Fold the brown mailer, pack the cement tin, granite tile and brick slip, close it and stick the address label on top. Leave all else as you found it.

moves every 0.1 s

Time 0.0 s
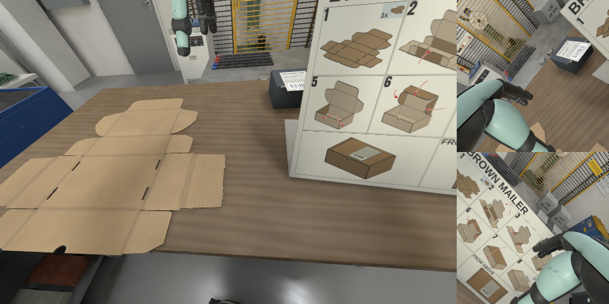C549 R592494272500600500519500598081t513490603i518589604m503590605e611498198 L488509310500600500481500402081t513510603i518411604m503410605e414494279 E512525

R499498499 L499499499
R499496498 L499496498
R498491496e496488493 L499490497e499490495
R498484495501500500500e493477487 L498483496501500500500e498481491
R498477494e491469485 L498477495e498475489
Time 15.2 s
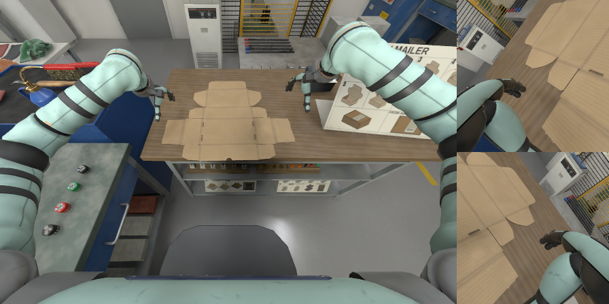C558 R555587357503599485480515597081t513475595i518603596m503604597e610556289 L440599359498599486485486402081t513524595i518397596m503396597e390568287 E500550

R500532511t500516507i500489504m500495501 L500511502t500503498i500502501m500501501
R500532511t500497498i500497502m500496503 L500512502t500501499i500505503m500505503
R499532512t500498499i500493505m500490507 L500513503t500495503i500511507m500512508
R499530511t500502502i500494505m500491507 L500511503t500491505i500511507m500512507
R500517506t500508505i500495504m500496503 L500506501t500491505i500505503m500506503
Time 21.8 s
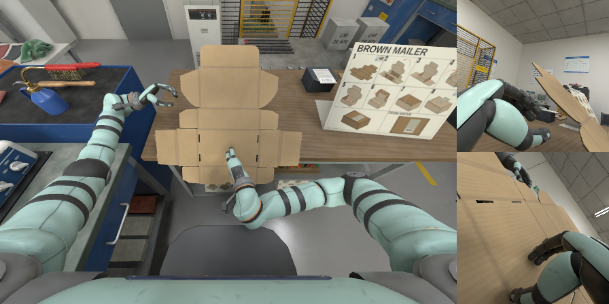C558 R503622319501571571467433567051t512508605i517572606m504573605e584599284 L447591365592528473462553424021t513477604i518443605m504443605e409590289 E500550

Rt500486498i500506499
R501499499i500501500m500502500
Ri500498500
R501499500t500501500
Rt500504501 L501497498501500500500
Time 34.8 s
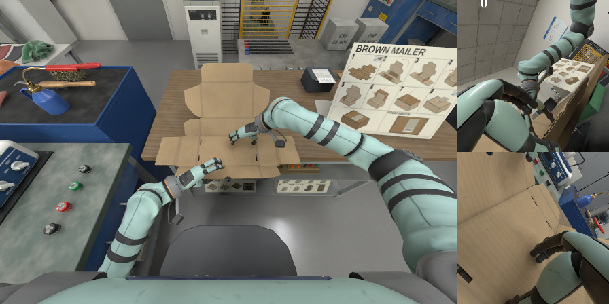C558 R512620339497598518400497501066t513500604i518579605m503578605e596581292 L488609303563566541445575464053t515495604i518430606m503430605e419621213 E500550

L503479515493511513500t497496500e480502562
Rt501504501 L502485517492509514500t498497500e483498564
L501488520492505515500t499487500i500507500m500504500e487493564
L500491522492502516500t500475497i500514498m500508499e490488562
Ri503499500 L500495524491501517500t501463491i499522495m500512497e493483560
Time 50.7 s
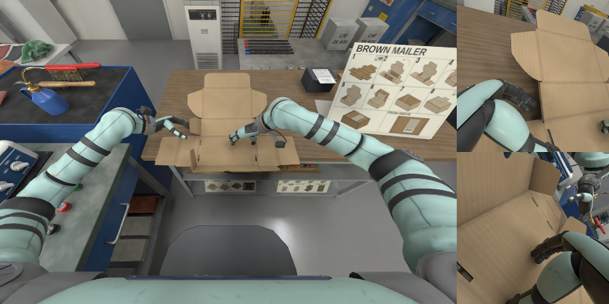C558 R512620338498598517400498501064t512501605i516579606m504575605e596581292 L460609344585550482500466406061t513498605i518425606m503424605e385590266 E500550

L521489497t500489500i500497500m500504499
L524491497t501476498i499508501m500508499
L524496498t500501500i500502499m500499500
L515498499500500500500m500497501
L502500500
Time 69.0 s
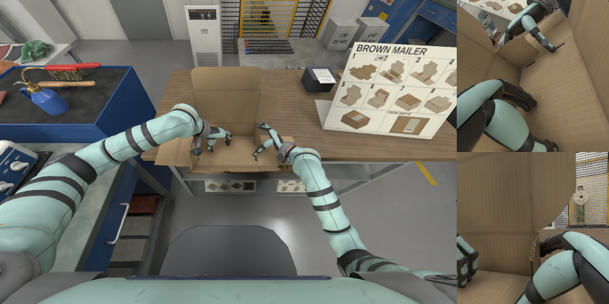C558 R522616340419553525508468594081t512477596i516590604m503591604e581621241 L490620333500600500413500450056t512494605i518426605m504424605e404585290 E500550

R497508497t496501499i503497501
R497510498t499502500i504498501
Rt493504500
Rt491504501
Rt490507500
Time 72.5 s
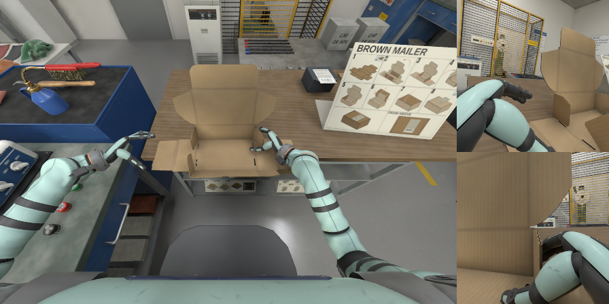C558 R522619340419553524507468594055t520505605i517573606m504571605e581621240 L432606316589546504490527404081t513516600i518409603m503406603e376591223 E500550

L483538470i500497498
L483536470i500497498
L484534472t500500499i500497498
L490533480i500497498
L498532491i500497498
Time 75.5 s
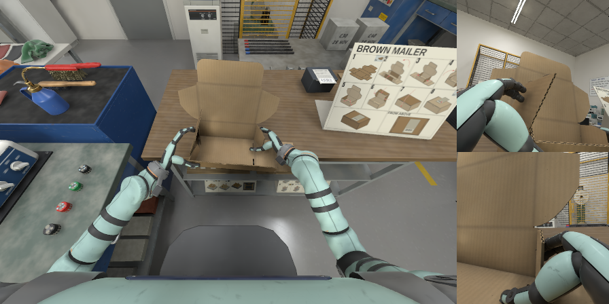C558 R522619340419552525508468594056t521505605i516574605m504571605e581621240 L473601320592526529508560421081t512514600i517397594m503403600e398613225 E500550

L506491509507511508500i500500501e493496527
L505493506507508506500m501502501e501501517
Le502501508
hold
hold
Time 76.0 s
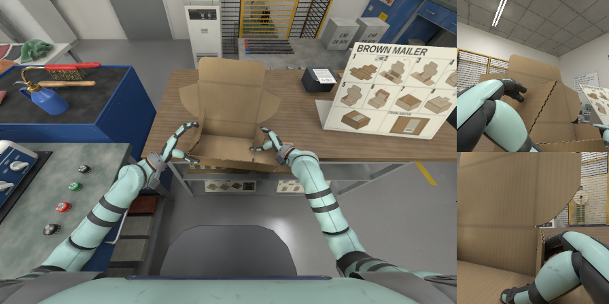C558 R523619340419552525508468594055t522505605i516575605m504571605e581621240 L474599321592530523497566425081t513515600i517397595m503403600e396612232 E500550

hold
Rt496497500i501498500
Rt500499500i500501500
Rm500501500
Rt499497500i500501500m500502500
Rt499496500i500501500m500503500
Rt499495500i500501500m500503500
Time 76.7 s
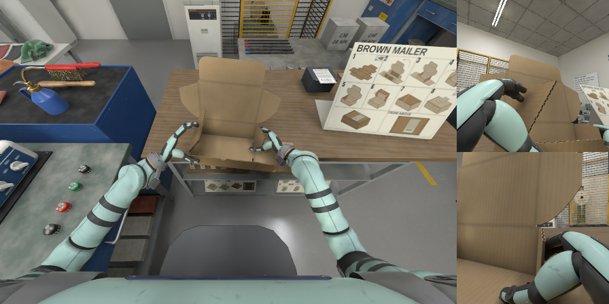C558 R522619340419553525508467594057t523506605i515578605m503573605e581621240 L474599322592530523497566425081t513514600i517397595m503402600e396612233 E500550

Rt498494500
Rt497494500i501500501
Rt496494500
Ri501498501
R499499498501502499500t492490499i502501500m500505500
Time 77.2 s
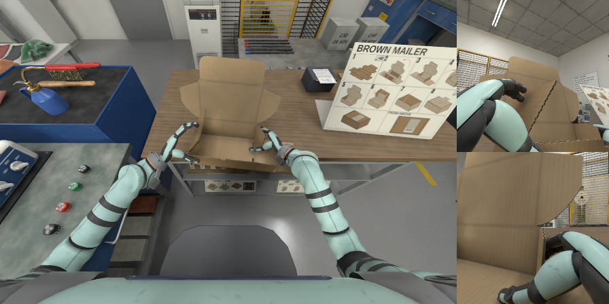C558 R522619340419553525508467594061t524504605i515581605m503575605e581621240 L474599322592530523497566425081t513514600i517397595m503402600e396612233 E500550

R497498496503504498500t489490499i503499500m500504500
R496498495504506497500t486485497i503503500m500507500
R496499495504507497500t485487497i504501501m500502500e481505487
R495500495505507497500t483483495i504505500m500505500e483504487
R495500495505507497500t482484494m500504500e482504487
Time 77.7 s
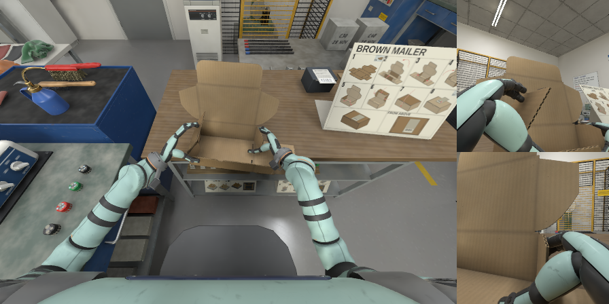C558 R521617339424553538518461590075t519497605i518587605m503583605e573623235 L474599322592530523497566425081t513514601i517397595m503403601e396612233 E500550

R496501497504505497500t482485493e486503490
Rt487487495i501498501e493501494
Rt493492498i500502499
Rt494493499
Rt494494499
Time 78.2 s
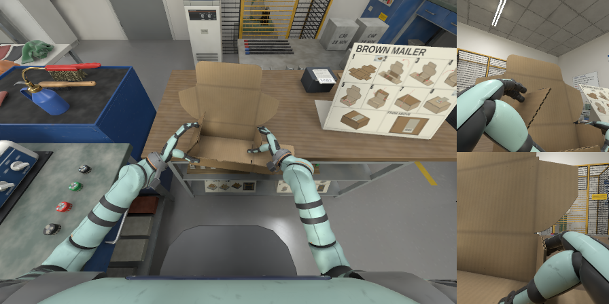C558 R521617339426554541520460589077t520497605i518590604m503585605e569624233 L474599322592530523497566425081t514514601i517397595m503403601e396612233 E500550

Rt493496499
Rt493510501i500491503m500495501
Rt494521501i500484504m500491501
R497503498t494524500i500483504m500491500e501500498 L501499501
Rt496519499i500483503m500494500e505500498 L500499502
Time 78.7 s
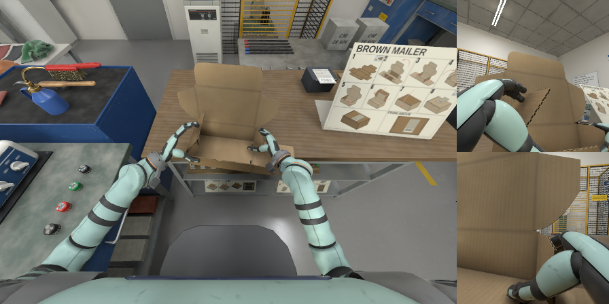C558 R521618338427554541520459589048t516517606i517580607m503576606e570624232 L474599322592530523497566425081t514514601i517397595m503403601e396612233 E500550

R499502498t498504500i500491502m500499500e507499499 L500499502
R499501497t501508496i501485498m500485498e506499499 L501498501
Rt501502497m500487498e504499499
Rt500499498i500491497m500492499 L501499499
Rt500494501i500499499
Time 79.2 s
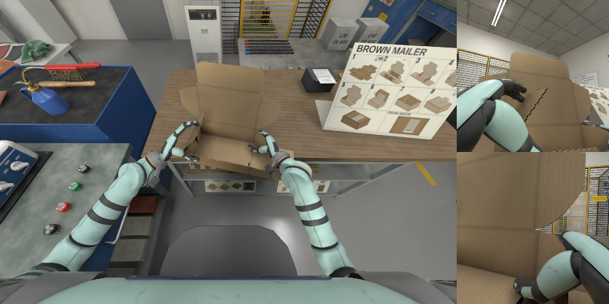C558 R520619338427554542520459589029t516523603i517566605m503564604e572624232 L473599323593530523497566425081t514514601i517397595m503403601e396612234 E500550

Rt497499501i501498500m500498501
Rt497499500i501499500
Rt497499500
R499499501500499500500t498498500 L502499499500499500500
R499499505500496500500 L503499498500496500500
R498499509500494500500t499497500i501500500m500501500 L504500498501494500500
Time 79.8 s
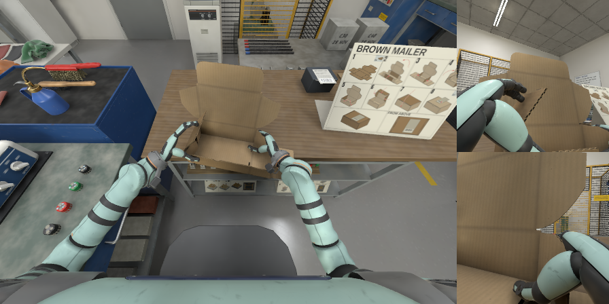C558 R520619339426554540518459589030t514521604i517566605m503561605e574623234 L474599323592530525499566425081t513514601i517397595m503403601e396612233 E500550

R498500510500494500500 L504499499501494500500
R498500509501494500500 L504499499500494500500
R498499509501494500500 L504499498500494500500
R497499509500493500500 L503499498500494500500
R497499510500493499500 L503499499500494500500
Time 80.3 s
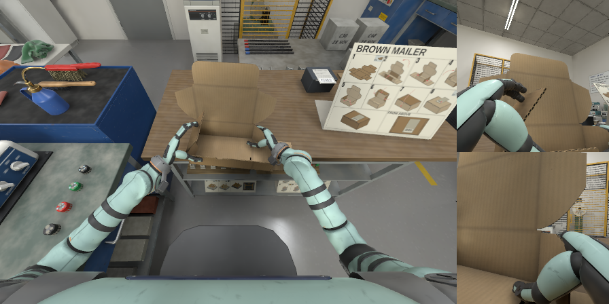C558 R519619344421554530507459591032t515520604i518567605m503562605e585619246 L475599323588530536508566425081t514514601i517397595m503403601e393610233 E500550

R498499510501494499500 L504498499501494500500
R498499509500494500500 L504499498500494500500
R499501506500496500500 L503499498500496501500
R501503502
R501504500 L500499500500500500500
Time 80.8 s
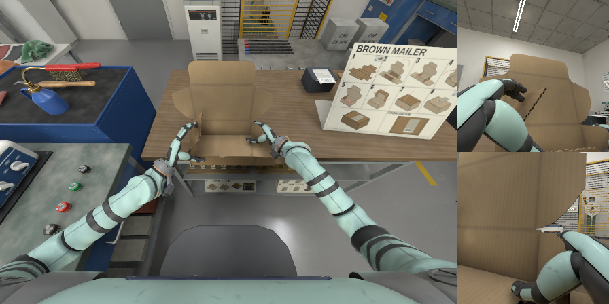C558 R518619348419554524500459591032t517520604i518567605m503562605e592614254 L476599322585530544514566426081t514514601i517397595m503403601e388605237 E500550

R501506499
Rt495497501 L501499500
R500504500
hold
hold
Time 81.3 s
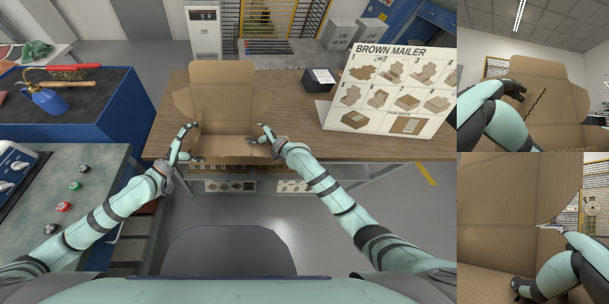C558 R519620348419554524499459591030t520522603i518567605m503562605e593613255 L475599323585530544515566426081t514514601i517397595m503403601e389606237 E500550

hold
R499503499 L499499501
R499503498 L498499502
R499504497 L497499502
L497499501
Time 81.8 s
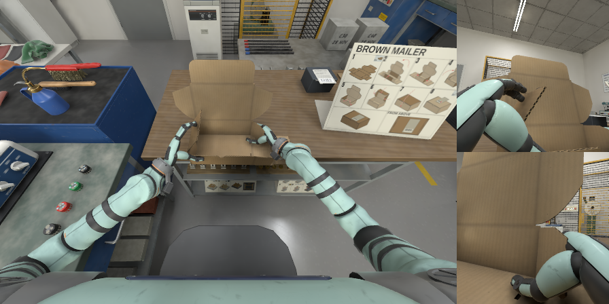C558 R519621347419554524500459591028t521524603i518568605m503562605e593613254 L474599323585530543514566426081t514514601i517397595m504403601e389606237 E500550

hold
R499503498
hold
hold
L495498496501501494500e546534460
L486502491501501488500e590553431
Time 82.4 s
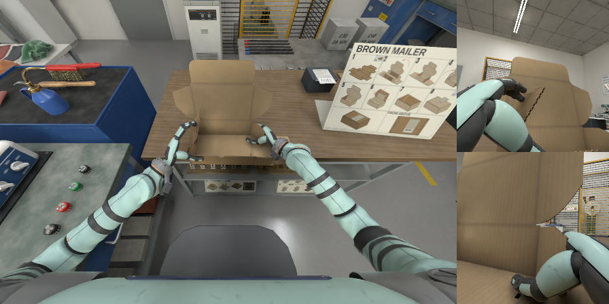C558 R519621347419554524500459591028t521525603i518568605m503562605e593613253 L474599323587526543516566427081t514514601i517397595m504403601e397612229 E500550

L478508487499499489500e583533441
L477505485500498489500
L477504484499495491500t499498501
L477504483498494495500t499497501i500501500
L475504487495499501500t500496501i500502501m500502501
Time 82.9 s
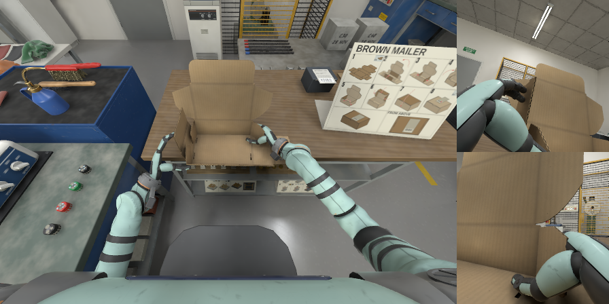C558 R519621347419554524500459591028t521525603i518569605m503562605e593613254 L461602315587513548531560427081t513511602i517397595m504404601e423619206 E500550

L472502492491505505500t500496501i500502501
L470501495489508507500t500496501i500502501m500502501
L470501496489509508500t500496501i500503501m500502500
L474500498488507508500t500495502i500503502m500503501
L479499501486505508500t500507499i501500501m500501502
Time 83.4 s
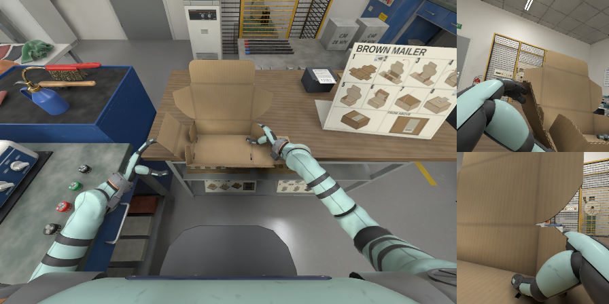C558 R519621347419554524500459591028t521525603i518569605m503562605e593613254 L446604311589533532514547413081t513505603i517401597m504407602e393605207 E500550

L482499503485504508500t500507499i501504504m500501502
L483499504486503508500t500505499i500509506m500502502e452446522
L483499504486502508500t500497501i500507505m500502501e460444524
L483498504486503508500t500482504i500508502m500507502
L489498503491502505500t500500501i500504502m500501501
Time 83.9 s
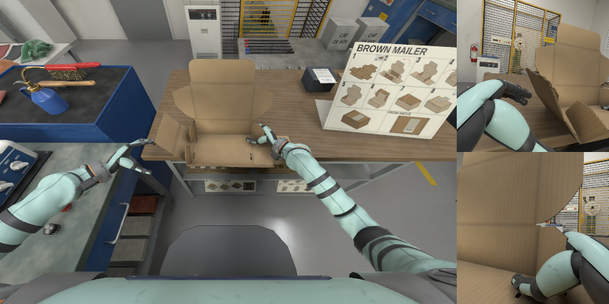C558 R519620347419554524500459591028t521525603i518569605m503562605e593613254 L435605313584552514503522403081t513506604i518409603m504411605e369576219 E500550

Lt500494501i500508502m500503500
L500499499499500501500t500509498i500498500m500498500
Lt500505499i500499500
Lm500498500
hold
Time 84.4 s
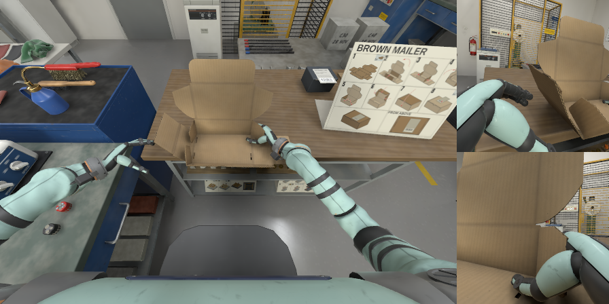C558 R519620347419554524500459591028t521525603i518569605m503562605e593613254 L434605313583554512502519402081t512509604i518411604m504411606e367573220 E500550

hold
hold
L501498499
hold
L501498499
hold
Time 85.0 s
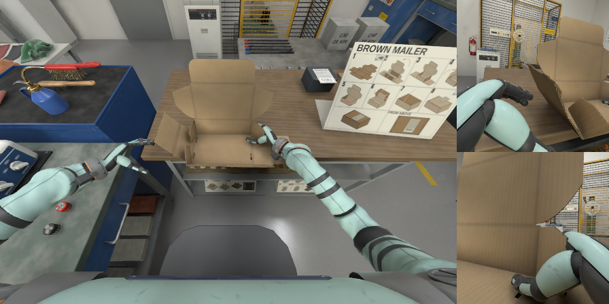C558 R519620347419554524500459591028t521525603i518569605m503562605e593613254 L435605313583554512502519402081t513510603i518411604m504411605e367572220 E500550

hold
L496479511
L492461522
L493461524502501502500m500501500
L497467521505503503500t500498501i500502501m500503500
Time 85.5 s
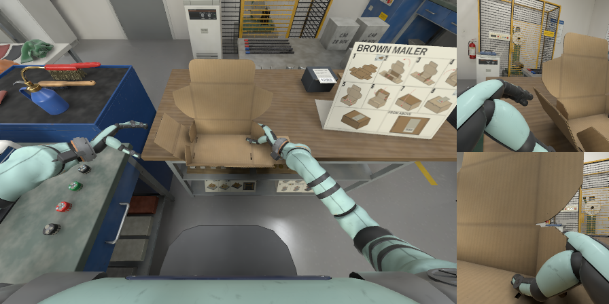C558 R519620347419554524500459591028t521525603i518569605m503562605e593613254 L432591322582556512500521402081t513510603i518411604m504411605e365564227 E500550

L502478514508506506500t500496501i500503501m500501500
L505489508511508509500t500485504i500510503m500505501
L508494506512509510500t500497501i500503501m500503500
L508495506512509510500t500493502i500505501m500503500
L508495506512509510500t501482502i499512502m500507500
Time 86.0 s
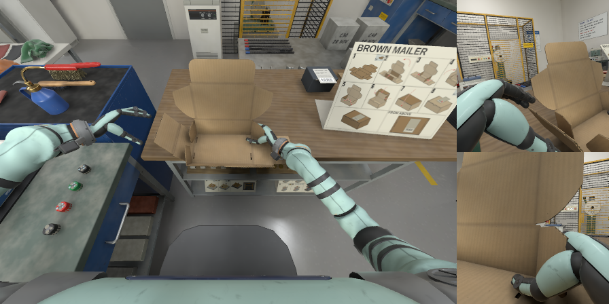C558 R519620347419554524500459591028t521525603i518569605m503562605e593613253 L435586327574567512480538410070t513500606i518419607m504416606e365568234 E500550

L508494505513509510500t500500499i500499499m500503500
L508494505513509511500i500497498m500502499
L508494506512509511500m500502500
L508494506512509510500t500502499i500500499
L508494505512509510500t500496500i500503500m500503500
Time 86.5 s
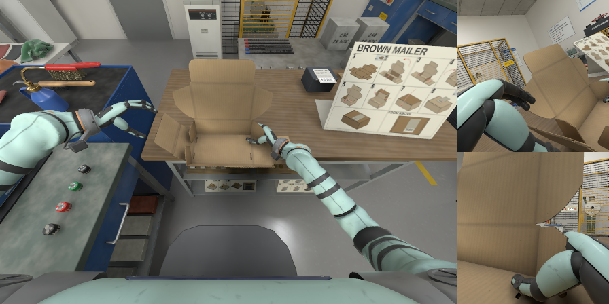C558 R519620347419554524500459591028t521525603i518569605m503562605e593613253 L438584330561577517456552427067t512500605i517420605m504421606e368573242 E500550

L508495505512509510500t501480500i500513501m500507499
L508495505512509510500t500498500i500504500m500504500
L508494505512509510500t500502499i500500499m500501500
L508494505512509511500t500497499i500503499m500504500
L511495505510509511500t500502499i500501500m500502500
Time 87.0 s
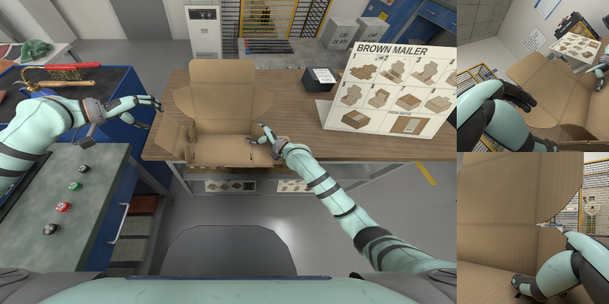C558 R519620347419554524500459591028t521525603i518569605m503562605e593613253 L443582334548584526434554449051t513491605i517428605m504427605e370575250 E500550

L517496504506508511500t500498500i500503500m500502500
L528498502499505513500t500504500i500498500m500499500
L537499501493503515500t500503500m500498500
L541499500491502516500
L541500500491502516500t500503500i500498500m500498500
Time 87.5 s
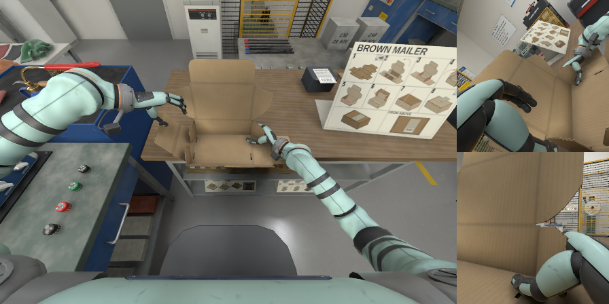C558 R519620347419554524500459591028t521525603i518569605m503562605e593613253 L460583335526595516418530452056t513495605i517427605m504426605e374565268 E500550

L541502500491502515500t500502500
L541507500492501514500t500503500i500497500m500498500
L539519499494501512500t500502500
L536532499495500509500t500502500i500498500m500498500
L531539499496500507500
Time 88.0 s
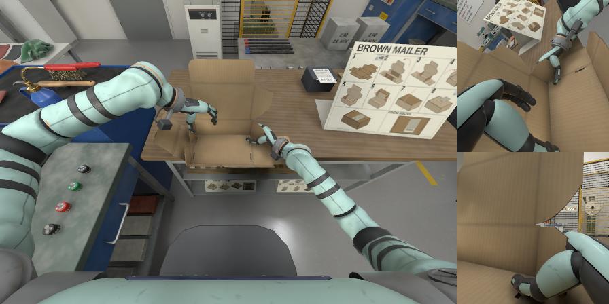C558 R519620347419554524500459591028t521525603i518569605m503562605e592613253 L480594334504600502413504451062t512498605i518423605m504424605e391563291 E500550

L525543500497500506500
L515546501
L506546500
L501534499
L499521499
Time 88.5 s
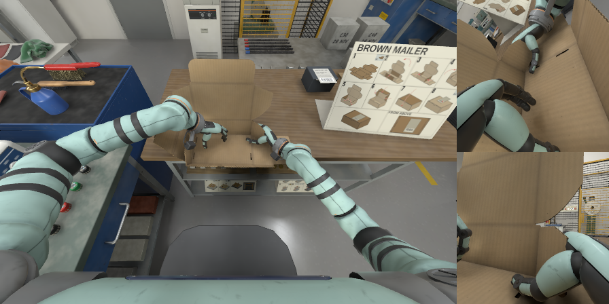C558 R519620347419554524500459591028t521525603i518568605m503562605e593613253 L486616335499600500413500451062t512498605i518423605m504423605e400576292 E500550

L499516500
L500513500
L500507499
hold
Lm500499501
hold
R499502499 Li501499500m500498501
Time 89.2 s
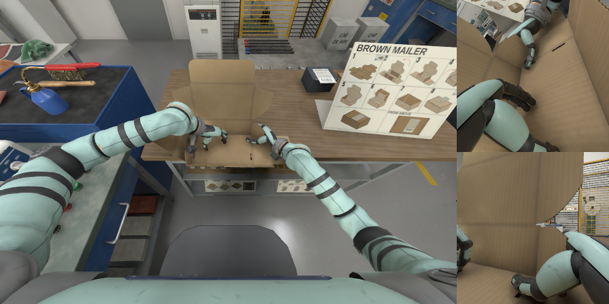C558 R519620347419554524500459591028t521525603i518568605m503562605e593613253 L486620335500600501413501451062t512498605i517423605m504424605e400579291 E500550

R499498498 Lt501501500
R499495497
R499492496
R500490496i500499500 Lm499497502
Rt497489502i500504501m500506501
